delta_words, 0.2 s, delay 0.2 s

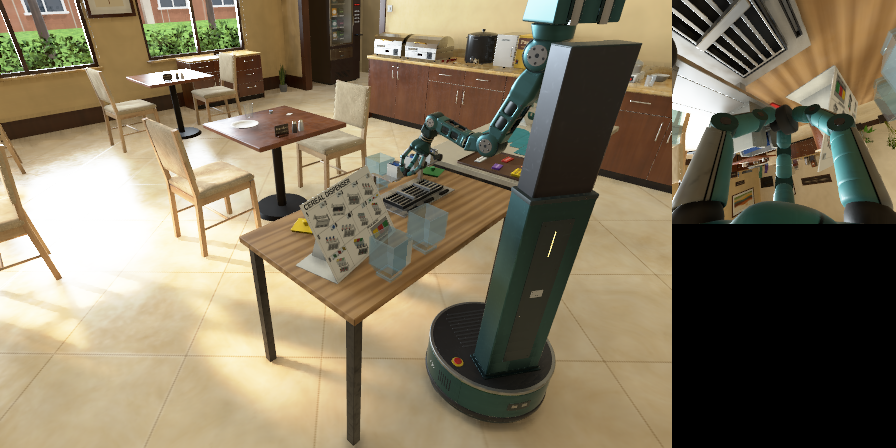R 299 688 1619, -52 80 -29, -22 -46 -86, 21, tips 0 -19 152, 17 10 153, -16 9 152. Base. Camera 1613, -1 51 86, 100 2 0

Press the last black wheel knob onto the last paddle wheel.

R right 0 tipaway 0 open 7t500496500i502501499m496503500 B500500500
